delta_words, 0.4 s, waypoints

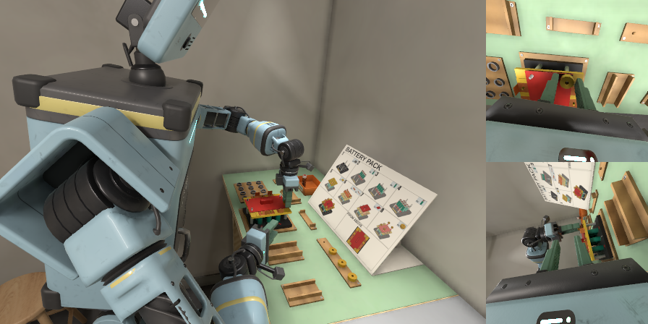R 92 501 643, 54 0 84, 0 100 0, 28. L 166 533 848, 0 100 0, 8 0 -100, 32. Base. Camera 633, 0 40 92, 100 0 0

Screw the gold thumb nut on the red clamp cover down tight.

R right 0 L right 0 ccw 50 B500500500
